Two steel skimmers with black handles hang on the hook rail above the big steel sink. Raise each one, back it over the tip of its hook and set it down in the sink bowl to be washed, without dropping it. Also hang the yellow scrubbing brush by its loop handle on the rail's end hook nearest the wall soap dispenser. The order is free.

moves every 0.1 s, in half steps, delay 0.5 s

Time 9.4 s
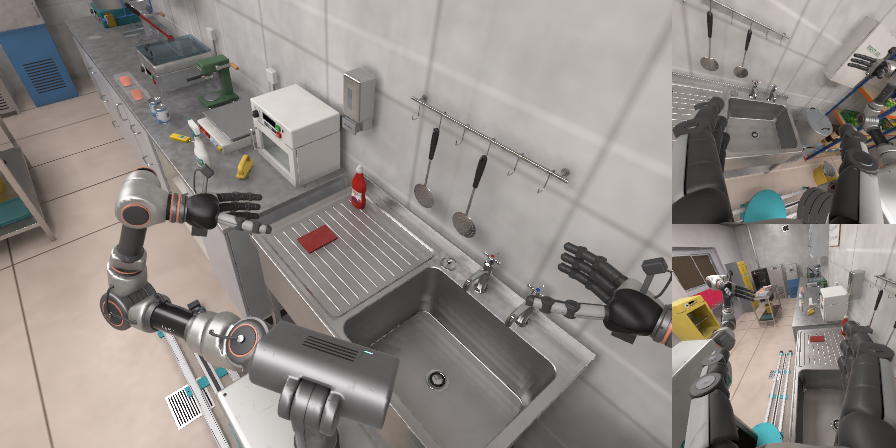C545 R591641355428518567569512571126t500425645i523574647m500574647r477574647e624703271 L456653407592533519531462413126t500576645i523426647m500426647r477426647e371711392

hold
B500502496
B500509486
B500518472
B499526459
B498533448
B497540438
B495545431
B492547427
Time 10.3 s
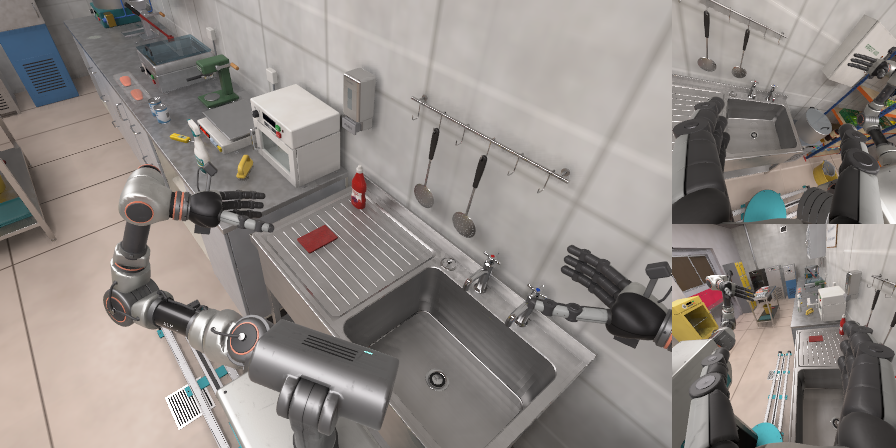C545 R591641353430517569571512569126t500425645i523574647m500574647r477574647e623703269 L458652408593533517529463412126t500576645i523426647m500426647r477426647e372711395

B489547426
B487545428
B486541432
B485536438
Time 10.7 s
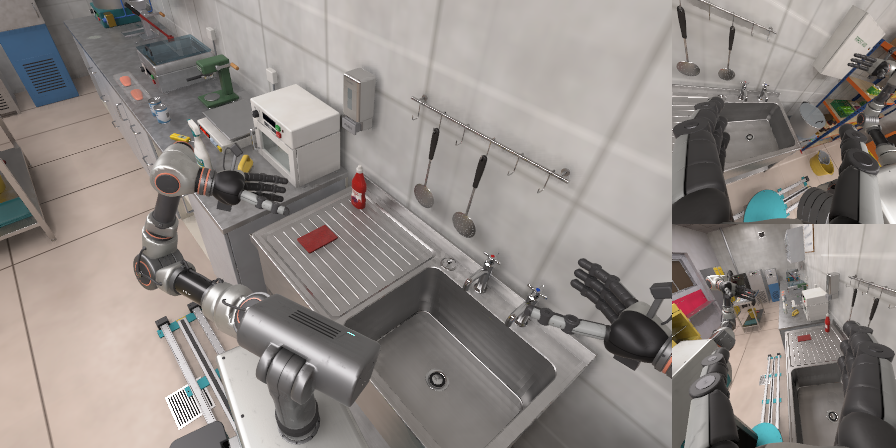C545 R590641347443518580582512556126t500425645i523574647m500574647r477574647e609703259 L468653423594533501514462408126t500576645i523426647m500426647r477426647e381711421

B485530447
B488523459
B492515472
B495507486
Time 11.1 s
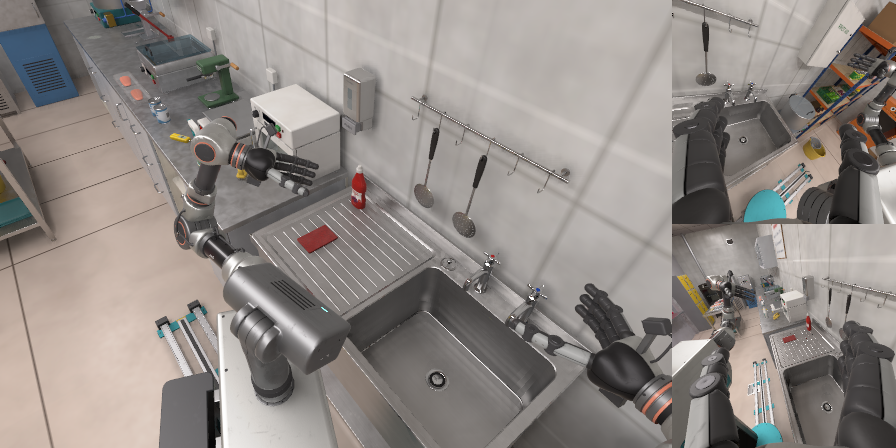C545 R584641336462518591592512537126t500425645i523574647m500574647r477574647e584703247 L482653438592533480493462408126t500576645i523426647m500426647r477426647e396711455

hold
hold
hold
hold
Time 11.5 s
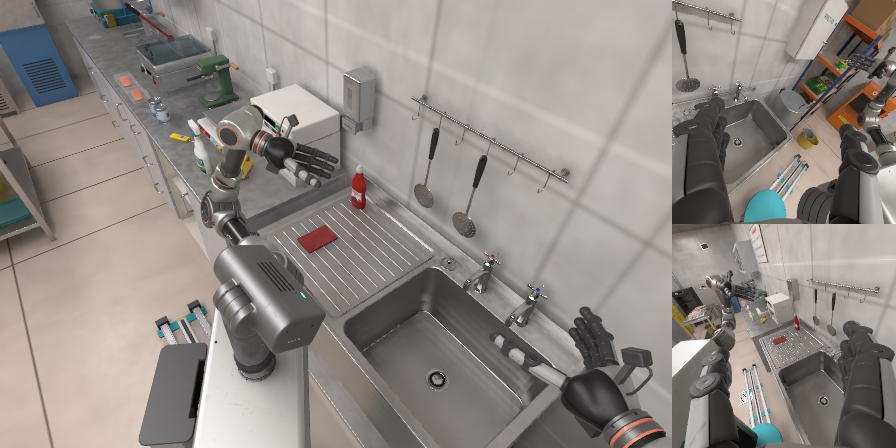C545 R576641329475518595597512523126t500425645i523574647m500574647r477574647e561703239 L490653444588533467480462410126t500576645i523426647m500426647r477426647e410711476

hold
hold
hold
hold
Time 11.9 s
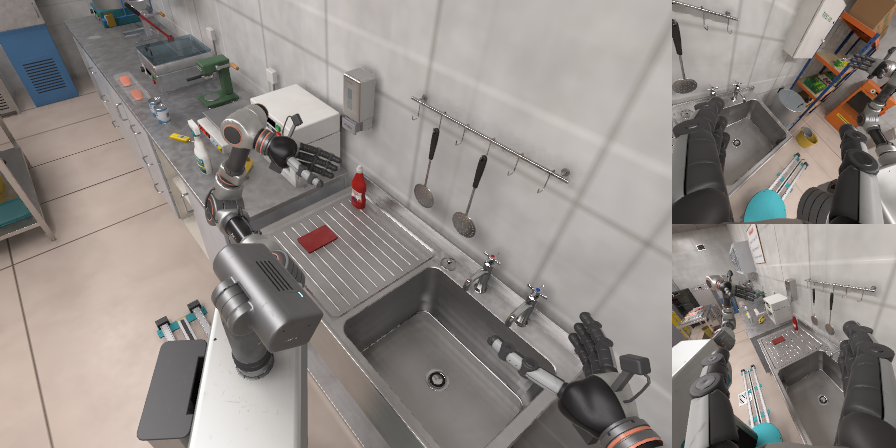C545 R576641327477518596597512522126t500425645i523574647m500574647r477574647e557703238 L491653444588533465479463410126t500576645i523426647m500426647r477426647e412711478

hold
hold
R500504500 L500506500
R499516501e500518500 L499518501e500518500
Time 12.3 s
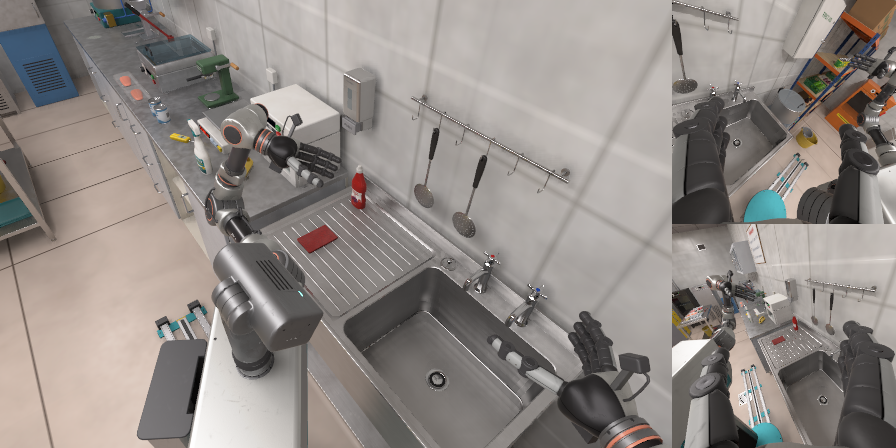C545 R575641328477518596597512522126t500425645i523574647m500574647r477574647e557703238 L491653444588533465479462410126t500576645i523426647m500426647r477426647e412711478

R499534501e501534501 L499532501e501532501
R500546500e500546500 L500544500e500546500
R503550500e499548499 L503550500e497550497
R503552500e499550499 L501552499e497552497
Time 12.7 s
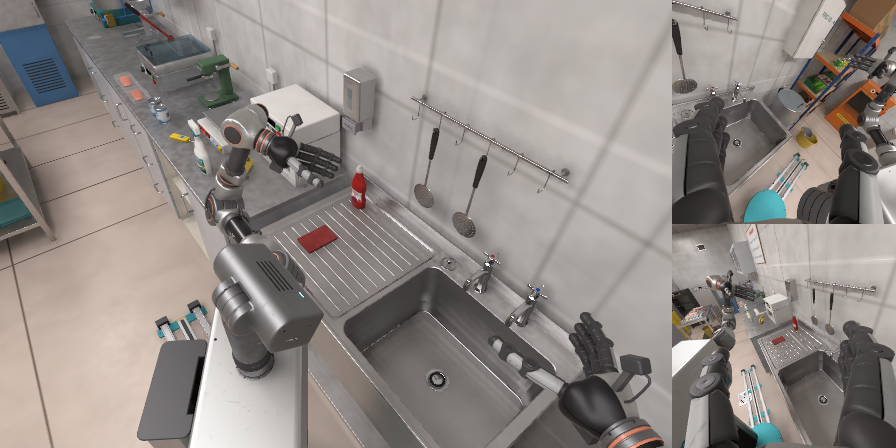C545 R576641327477518596597512522126t500425645i523574647m500574647r477574647e557703238 L491653444588533465479462410126t500576645i523426647m500426647r477426647e412711478

R500546500e500546500 L499546499e499546499
R497542500e500542500 L499544501e500542500
R497542500e500542500 L499542501e500542500
R500538500e500538500 L500538500e501538501
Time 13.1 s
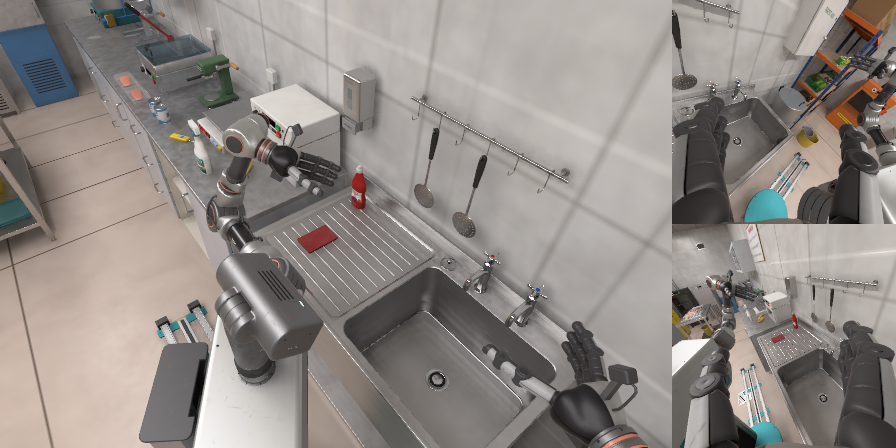C545 R575649327477518596597512522126t500425645i523574647m500574647r477574647e557710238 L491661444588533465479462410126t500576645i523426647m500426647r477426647e412718478

R501526501e503528503 L501526499e503526506
R500512500
hold
hold
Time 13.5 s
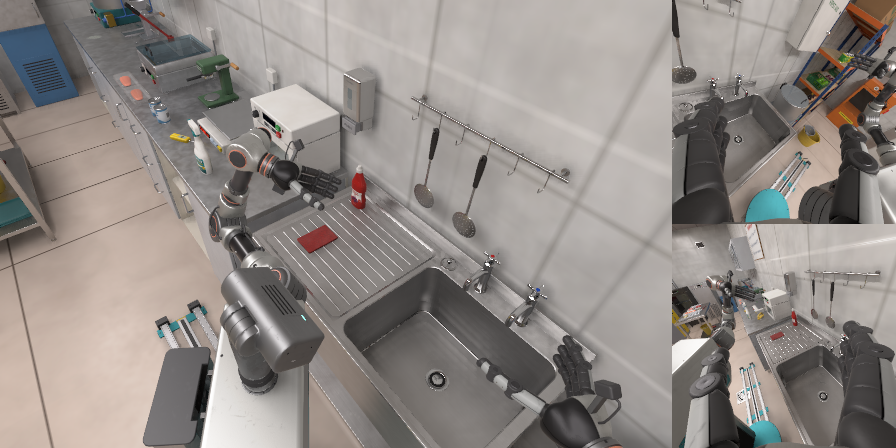C545 R575659327477518596597512522126t500425645i523574647m500574647r477574647e557720238 L491671444588533465479462410126t500576645i523426647m500426647r477426647e412728477

hold
hold
L516518518504494496500t500496500i500504500m500504500r500504500
L534536537508486488500t500491500i500509500m500509500r500509500
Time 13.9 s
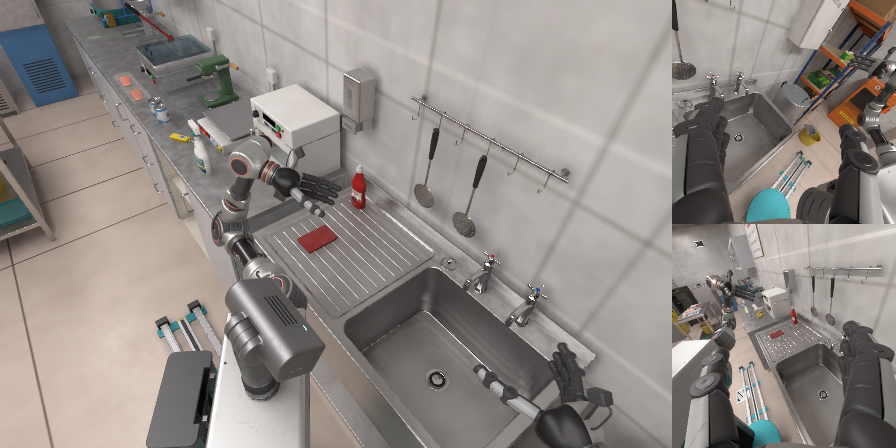C545 R576664327476518596597512522126t500425645i523574647m500574647r477574647e557726238 L491675444588533465479462410126t500576645i523426647m500426647r477426647e412734478

L545548552512480484500t500488500i500512500m500512500r500512500
L554556563516476482500t500489500i500511500m500511500r500511500
R500500500 L560556568516472482500t500492500i500511500m500511500r500511500
L563554568516472482500t500493500i500511500m500511500r500511500
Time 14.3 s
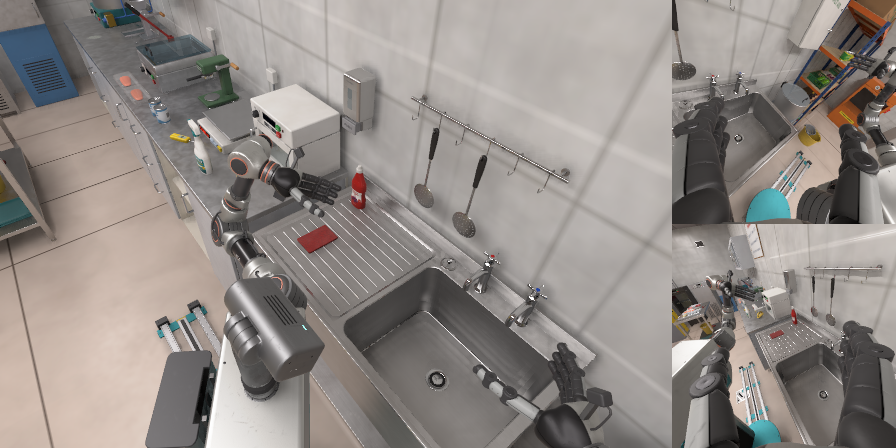C545 R575664327477518596597512522126t500425645i523574647m500574647r477574647e557726238 L492676445588533466479463410126t500576645i523426647m500426647r477426647e412734478

L563550571515472484500t500494500i500511500m500511500r500511500
L563546574513470485500t500494500i500511500m500511500r500511500
L564542575514470488500t500493500i500511500m500511500r500511500
L566538576514470488500t500492499i500511500m500511500r500511500e507512498
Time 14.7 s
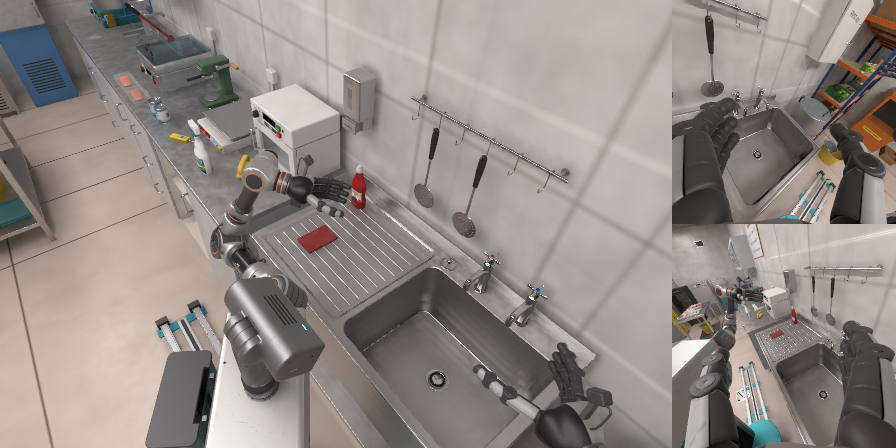C545 R575664327477518596597512522126t500425645i523574647m500574647r477574647e557726238 L502686457595524483489474404107t500563645i523439647m500439647r477439647e410745474

L567534578512468490500t500491499i500512500m500512500r500512500e515504508
L567530578511468491500t500490500i500510500m500510500r500510500e518492516
L569526579511470494500t500490500i500505500m500505500r500505500e525484526
L567522580510470495500t500490500i500504500m500504500r500504500e537482534
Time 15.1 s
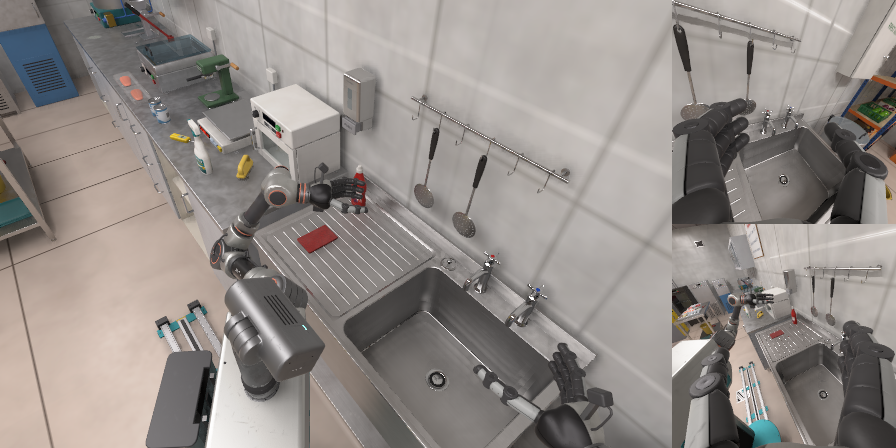C545 R575664327477518596597512522126t500425645i523574647m500574647r477574647e557726238 L516696473599513505507484401087t500557646i523452647m500452647r477452647e409755469

L569518582508468497500t500490500e550482540
L569514582508468497500t500500499r500501500e560484541
L569508582507468498500t500492499i500506499m500506499r500506499e567480542
L568506583504468498500t500498500i500501500m500501500r500501500e573474542
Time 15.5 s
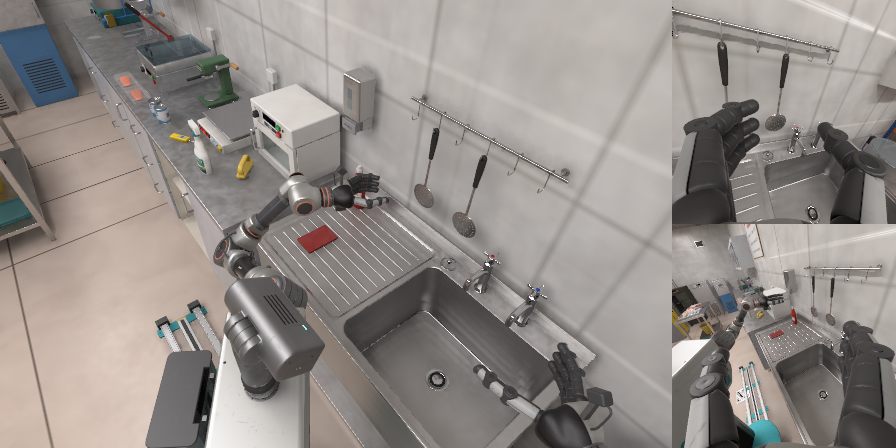C545 R575664327477518596597512522126t500425645i523574647m500574647r477574647e557726238 L531703490596505527527492404066t500548645i523464647m500464647r477464647e412756471

L568502583503470500500t500495500i500499500m500499500e574466540
L564498578504472501500t500497500r500498500e572458536
L553496564503474503500e562458530
L536496546501480501500
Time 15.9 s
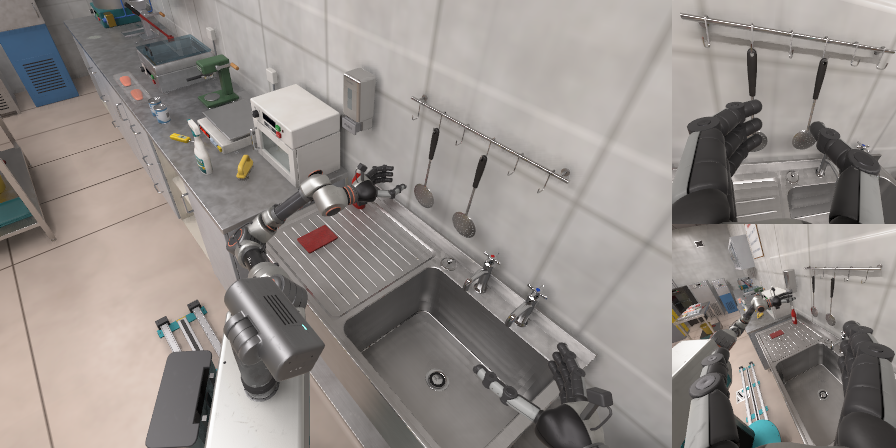C545 R575664327477518596597512522126t500425645i523574647m500574647r477574647e557726238 L546707509588500547547497412056t500540645i523467647m500467647r477467647e422752479

L518496525
L506498508
hold
hold
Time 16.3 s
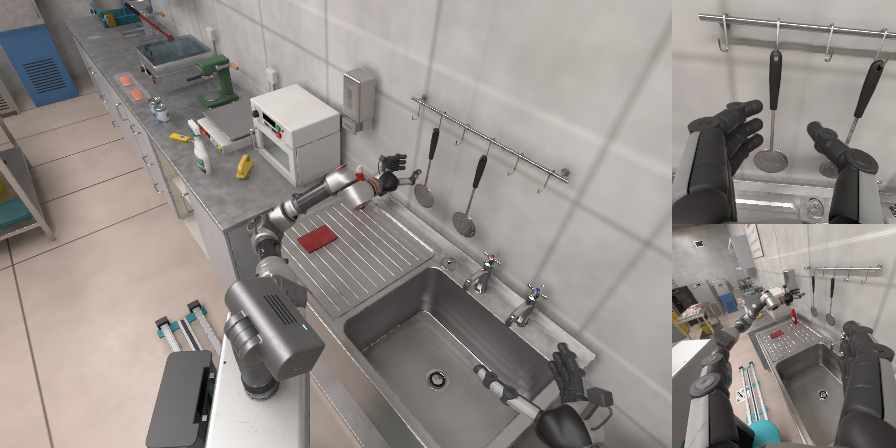C545 R576664327477518596597512522126t500425645i523574647m500574647r477574647e557726238 L560707526577499564564500423051t500536645i523467647m500467647r477468647e437745487

L518502516
L536504535
L543504545
L543504545500498500500
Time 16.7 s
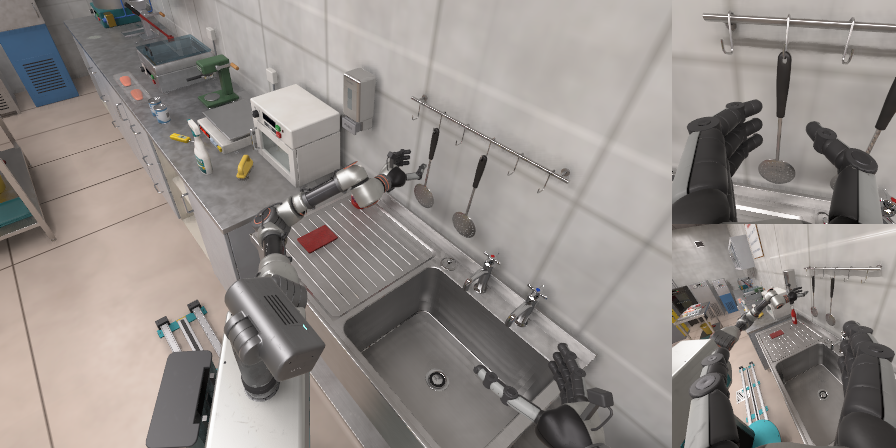C545 R575664327477518596597512522126t500425645i523574647m500574647r477574647e557726238 L563707531573499568568500427051t500535645i523467647m500467647r477467647e443740490

L543502545
L542500543
L540500539
L535500532
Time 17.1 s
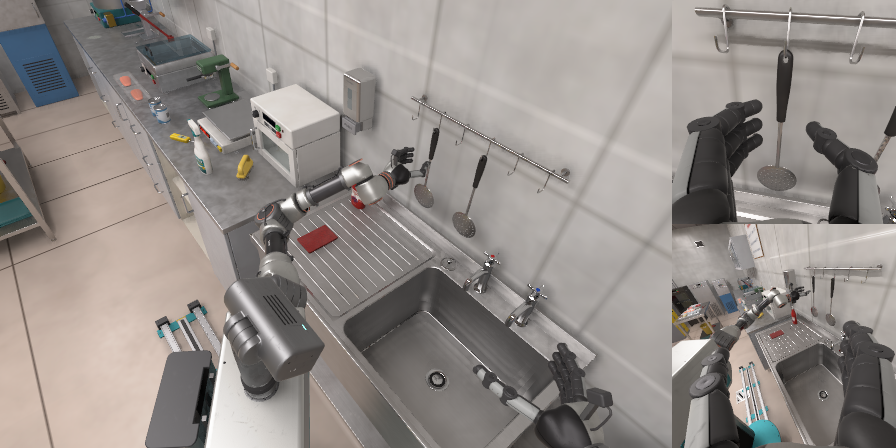C545 R575664327477518596597512522126t500425645i523574647m500574647r477574647e557726238 L568707536573499569569500427051t500535645i523467647m500467647r477467647e446737491

L522502520
hold
hold
hold
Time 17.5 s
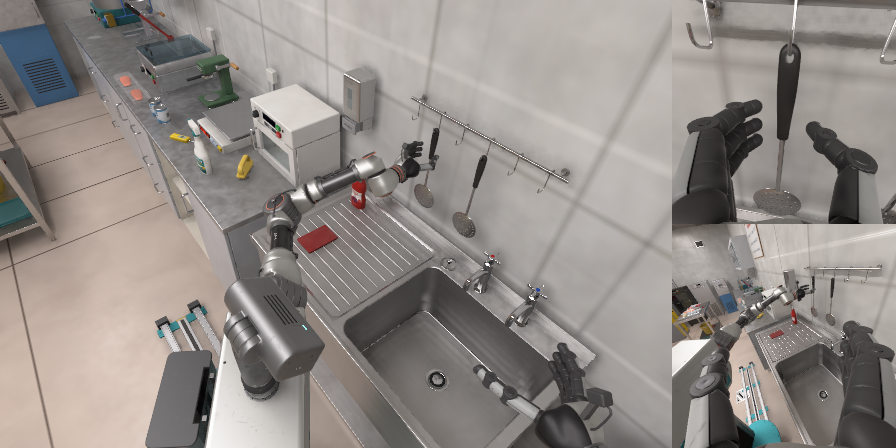C545 R575664327477518596597512522126t500425645i523574647m500574647r477574647e557726238 L577708546572499569569500428051t500535645i523467647m500467647r477467647e453729493

Lt500497500i500503500m500503500r500503500
Lt500495500i500505500m500505500r500505500
Li500505500m500505500
L500498500t500495500i500505500m500505500r500505500
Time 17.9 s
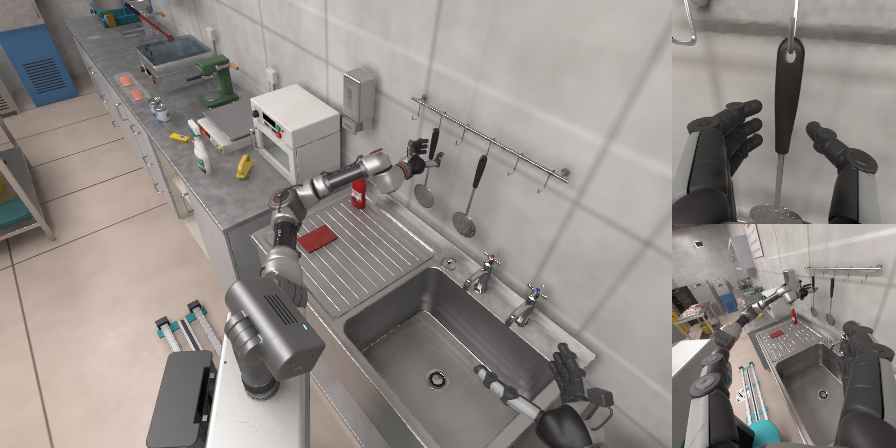C545 R576664327477518596597512522126t500425645i523574647m500574647r477574647e557726238 L581708549572499569569500428051t500535645i523467647m500467647r477467647e458724494

Lt500495500i500505500m500505500r500505500
Lt500495500i500505500m500505500r500505500
Lt500495500i500505500m500505500r500505500
Lt500495500i500505500m500505500r500505500
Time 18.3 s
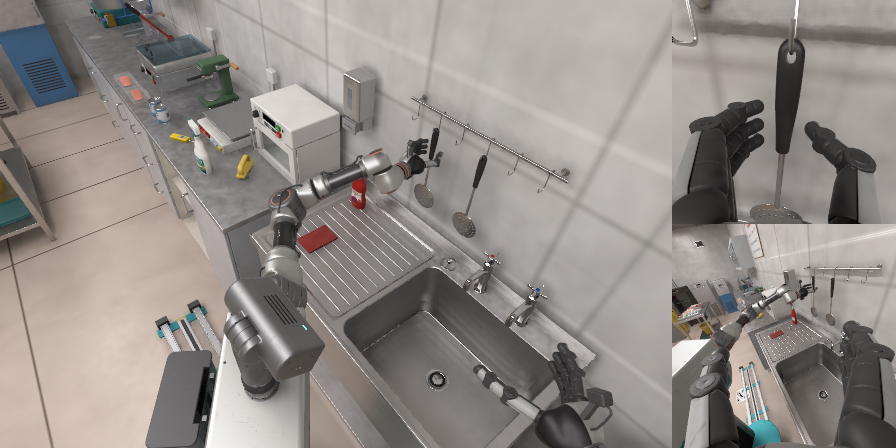C545 R576664327477518596597512522126t500425645i523574647m500574647r477574647e557726238 L581708549572499569569500428045t500533645i523470647m500470647r477470647e458724494

Lt500495500i500505500m500505500r500505500
Lt500495500i500505500m500505500r500505500
Lt500495500i500505500m500505500r500505500
Lt500495500i500505500m500505500r500505500
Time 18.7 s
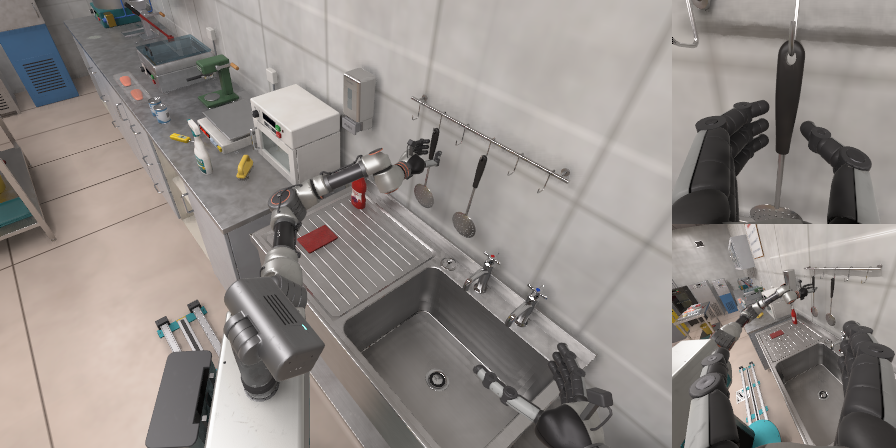C545 R575664327477518596597512522126t500425645i523574647m500574647r477574647e557726238 L581708549572499569569500428035t500528645i523475647m500475647r477475647e458724494

Lt500495500i500505500m500505500r500505500
Lt500501500i500501500m500505500r500505500
Lt500501500m500501500r500505500
Lt500496499i500504499m500502499r500501500
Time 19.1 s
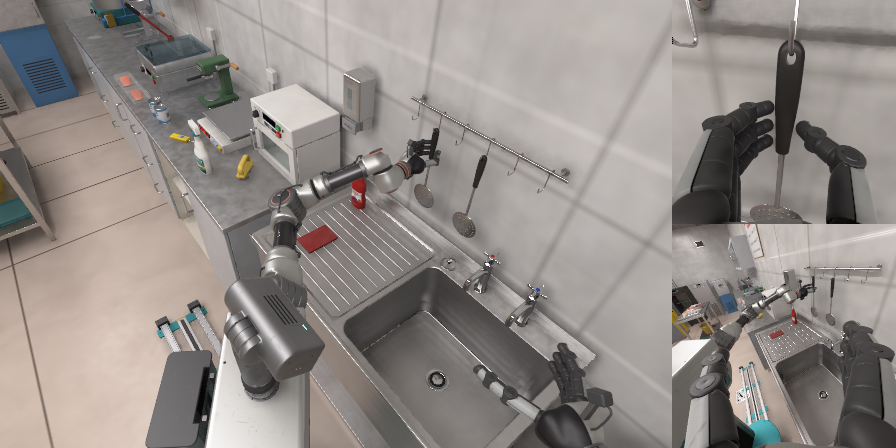C545 R575664327477518596597512522126t500425645i523574647m500574647r477574647e557726238 L581708549572499569569500428024t500522645i523481647m500481647r477481647e458724494

L500500500499500501500t500487496i500507498m500505498r500503499
L496498496495502506500t500480492i500511496m500509496r500506497
L490496491489502512500t500479491i500511496m500510496r500508496
L484494488487500518500i500512496m500511496r500510496
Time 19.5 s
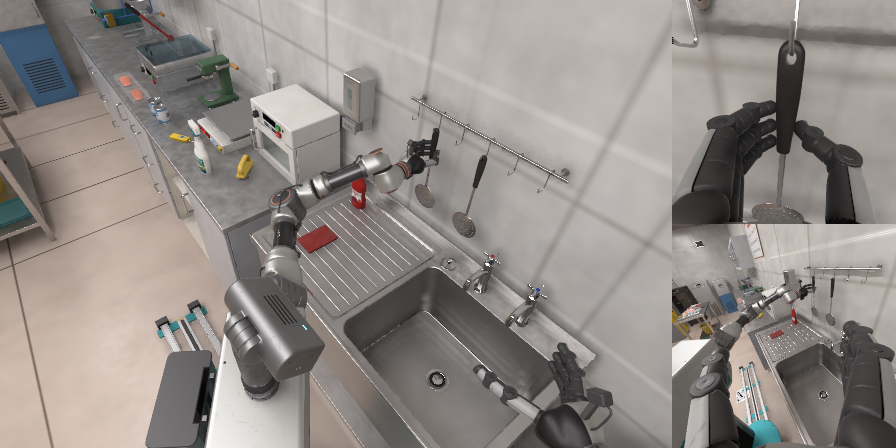C545 R575664327477518596597512522126t500425645i523574647m500574647r477574647e557726238 L581708549572499569569500428019t500521645i523483647m500485647r477486647e458724494

L481492485485500522500
L479490484484500523500t500481492
L481490485481500526500
L482488487481500526500
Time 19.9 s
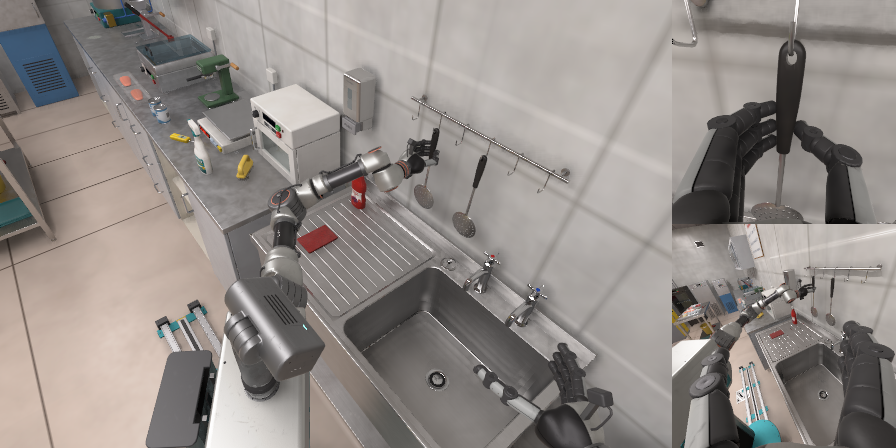C545 R576664327477518596597512522126t500425645i523574647m500574647r477574647e557726238 L580708549573503569569500427016t500519645i523484647m500485647r477486647e458724494

L484486488481500526500
L485484489480500525500
L485484489479500526500
L485484489480500528500
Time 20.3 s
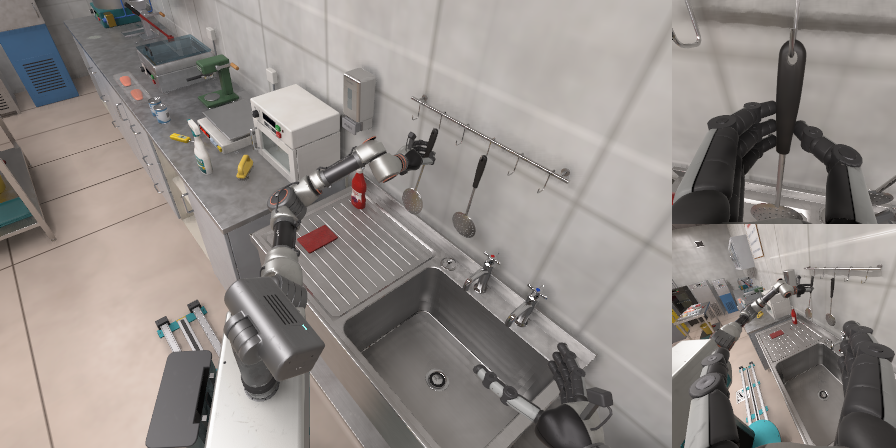C545 R575664327477518596597512522126t500425645i523574647m500574647r477574647e557726238 L576706545570523567569503427016t500519645i523484647m500485647r477486646e457723494

L488482489481500526500
L488482489481500526500
L488480492481498526500
L488478492481498526500e539442487
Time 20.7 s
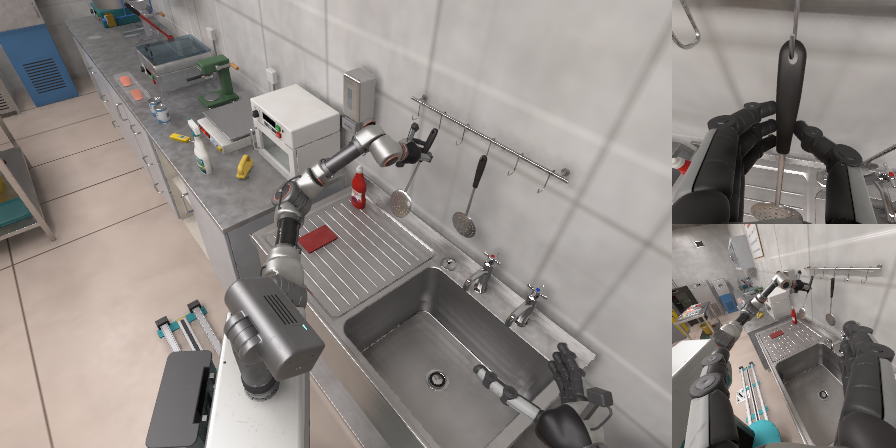C545 R575664327477518596597512522126t500425645i523574647m500574647r477574647e557726238 L572704543564545562568505426016t500519645i523484647m500485647r477486647e462718494

L491478492481500526500
L490478493483500525500
L493480493483500525500
L494480495484500523500
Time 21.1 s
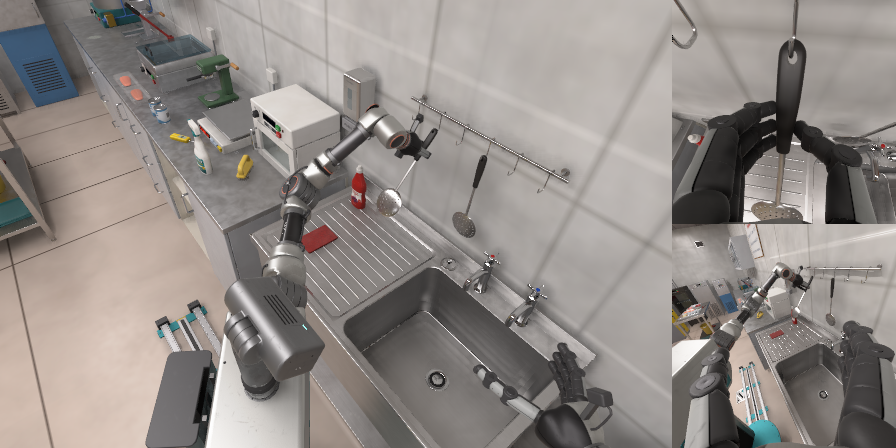C545 R575664327477518596597512522126t500425645i523574647m500574647r477574647e557726238 L569701540553566553566507425016t500519645i523484647m500485647r477486647e469709494

L496478496484498523500
L496476496485498522500
L496476496487500520500
L497478497489500517500
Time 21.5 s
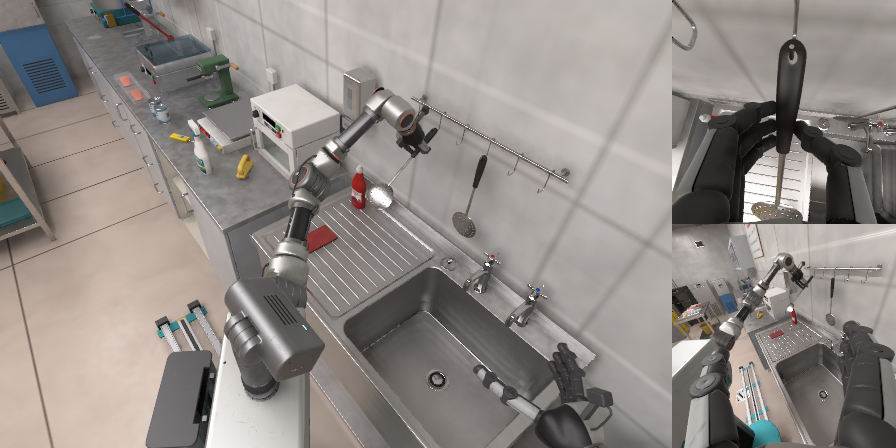C545 R575664327477518596597512522126t500425645i523574647m500574647r477574647e557726238 L566697539539581543565509424016t500519645i523484647m500485647r477486647e477697490

L497478497494500513500
L497480497
L497480497
L494480497
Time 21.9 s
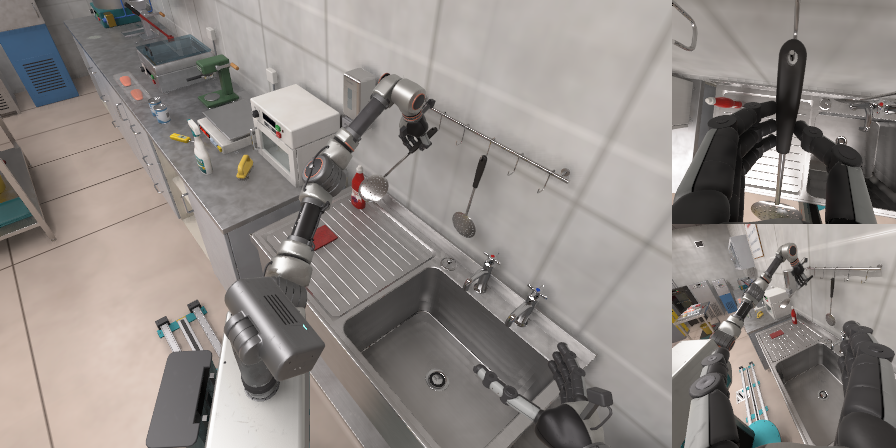C545 R576664327477518596597512522126t500425645i523574647m500574647r477574647e557726238 L565692538525591533563510423016t500519645i523484647m500485647r477486647e489685484

L493478496503500497500
L485482489505500494500
L475486483507500493500
L478492488
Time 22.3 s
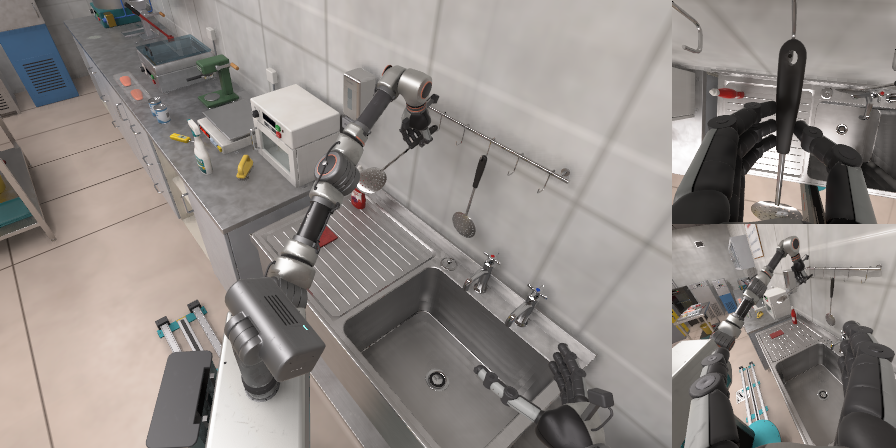C545 R576664327477518596597512522126t500425645i523574647m500574647r477574647e557726238 L565688537519594528562511422016t500519645i523484647m500485647r477486647e498677476

L490498496500500497500
hold
hold
hold
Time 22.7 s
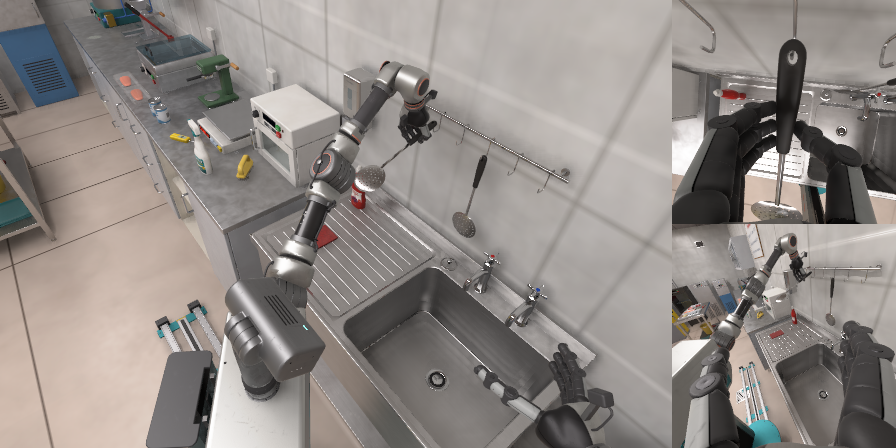C545 R576664327477518596597512522126t500425645i523574647m500574647r477574647e557726238 L562684535521593531562512423016t500519645i523484647m500485647r477486647e495676477

hold
L497498500
hold
hold
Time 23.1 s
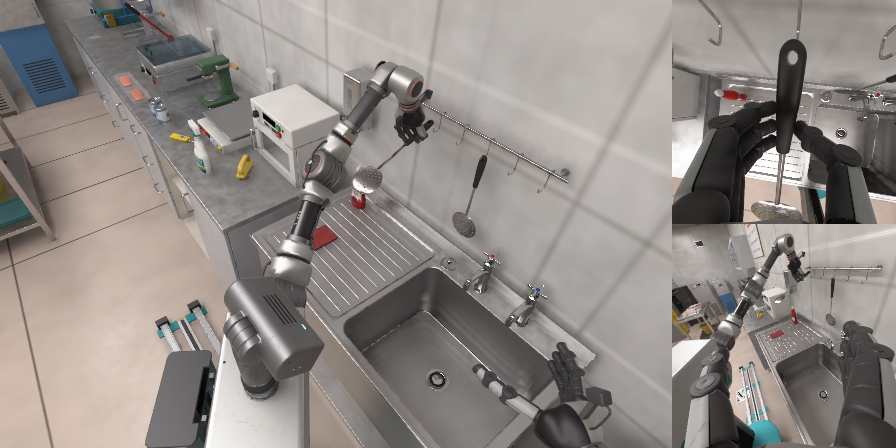C545 R575664327477518596597512522126t500425645i523574647m500574647r477574647e557726238 L560683534524592532563511423016t500519645i523484647m500485647r477486647e489679481

hold
hold
L499498499
L497512492499496499500
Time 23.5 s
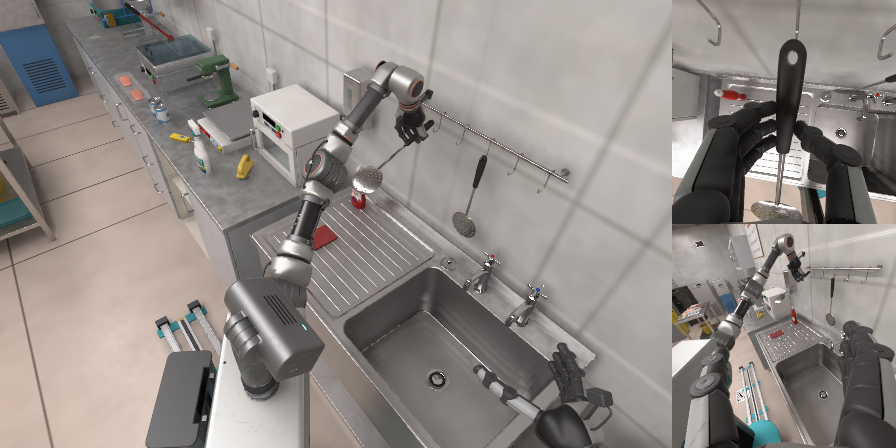C545 R575664327477518596597512522126t500425645i523574647m500574647r477574647e557726238 L560683534523592532563511423016t500519645i523484647m500485647r477486647e489679481

L496536480496492496500
L494560471494488492500
L493578461492484490500
L492590452491482489500
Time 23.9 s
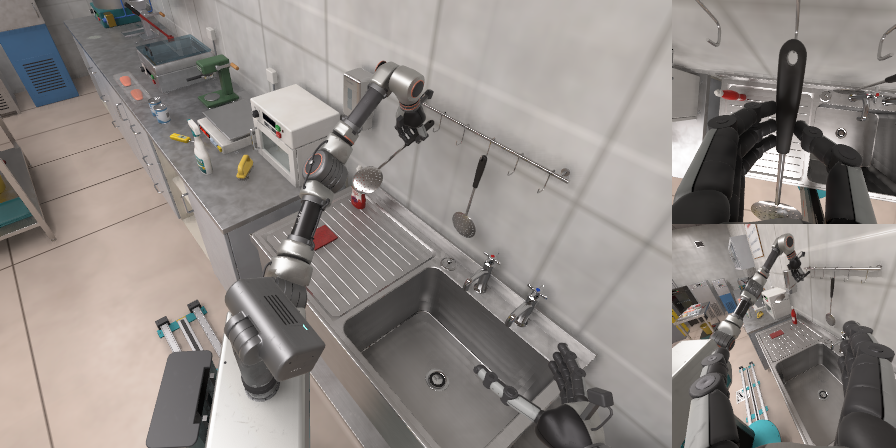C545 R576664327477518596597512522126t500425645i523574647m500574647r477574647e557726238 L560683534523592532563511423016t500519645i523484647m500485647r477486647e489679481

L495592446490482488500
L496590445490482488500
L498590446488482489500i500511496m500510497r500511495
L499592445488480489500
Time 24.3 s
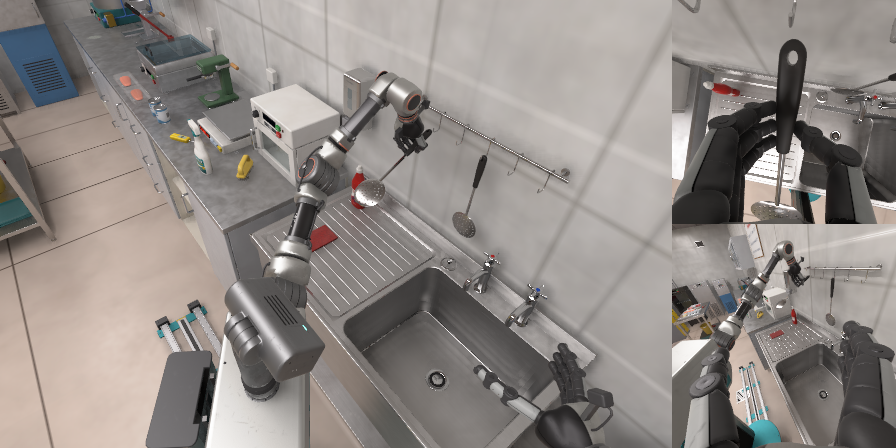C545 R576664327477518596597512522126t500425645i523574647m500574647r477574647e557726238 L560692529525591532569506427016t500519645i523485647m500485647r477486647e484687486

L499592445490480491500
L502590445491480489500
L503588443491480489500
L503588443490480491500
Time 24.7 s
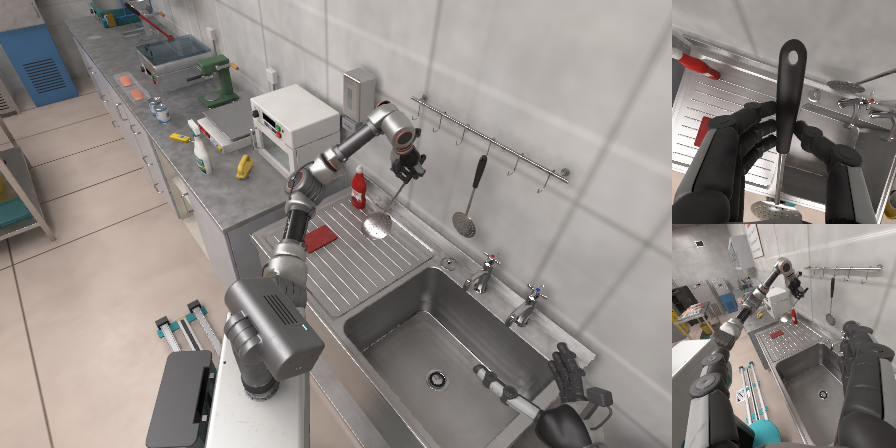C545 R575664327476518596597512522126t500425645i523574647m500574647r477574647e557726238 L559712518529590531578496438016t500519645i523485647m500485647r477486647e474703492

L504590442490480491500
L507590442492480490500
L509588443492478490500
L510588441491478492500
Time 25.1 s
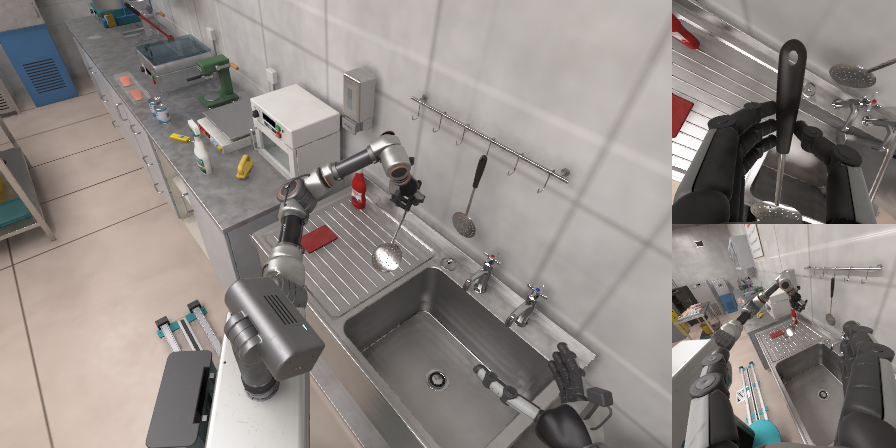C545 R575664327476518596597512522126t500425645i523574647m500574647r477574647e557726238 L559732506532590531586486451016t500519645i523485647m500485647r477486646e466714494

L512588443491478492500
L513588444491478492500
L513588447493478493500
L515588448493478493500e545484495
